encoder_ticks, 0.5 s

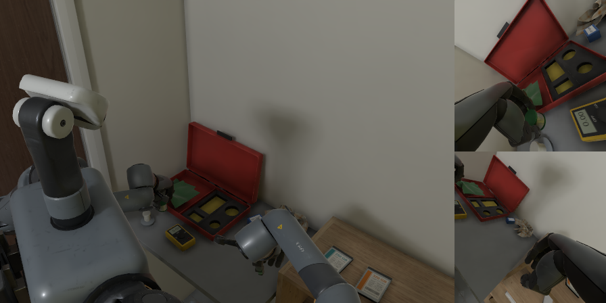R joints 69 51 -76 115 -132 57 -124, 449 39 995, 1 0 -100, 84 55 1, 20, tips 17 28 124, 25 66 125, 6 65 125, -14 65 121. L joints -35 41 2 122 1 -63 49, 353 506 894, -7 17 -98, -84 -54 -3, 28, tips 16 -23 123, 25 -68 125, 6 -67 125, -14 -61 121. Torso joints 753. Base. Camera 5 -552 1855, 41 71 -57, 87 -50 0
2835,2628,1179,3354,549,2698,636,20,17,28,124,25,66,125,6,65,125,-14,65,121,1653,2516,2075,3440,2060,1327,2611,28,16,-23,123,25,-68,125,6,-67,125,-14,-61,121,753,0,0,2048

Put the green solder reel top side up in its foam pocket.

2834,2629,1179,3355,549,2697,637,21,17,29,124,25,65,124,6,65,125,-14,65,121,1884,2516,1914,3364,2053,1269,2574,13,18,-44,118,24,-57,122,6,-59,122,-14,-61,121,753,0,0,2048
